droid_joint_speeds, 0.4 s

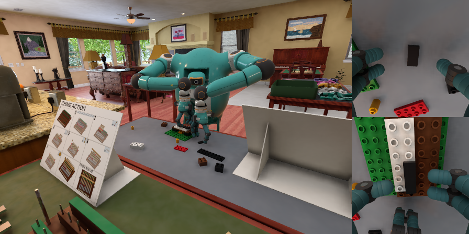R joints 78 29 -72 106 73 -91 -67, 358 4 55, 0 0 -100, -93 37 0, 39, tips 0 -29 130, 12 28 130, -12 28 130. L joints 85 47 -88 100 -97 71 121, 433 111 27, -1 -1 -100, 66 75 -1, 67, tips 0 42 141, 12 -41 143, -12 -41 143. Torso joints 480. Base. Camera 1238 314 436, -87 -36 -33, -37 93 -4

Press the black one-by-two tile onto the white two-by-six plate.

[-0.03, 0.41, 0.16, 0.04, 0.13, -0.02, -0.07, 0.66, 0.000, 0.000, 0.000, 0.000, 0.000, 0.000, 0.000, 0.000, 0.000, 0.00, 0.00, 0.00, 0.00, 0.00, 0.00, 0.00, 0.47, 0.000, 0.000, 0.000, 0.000, 0.000, 0.000, 0.000, 0.000, 0.000, 0.000, 0.000, 0.000, 0.000]
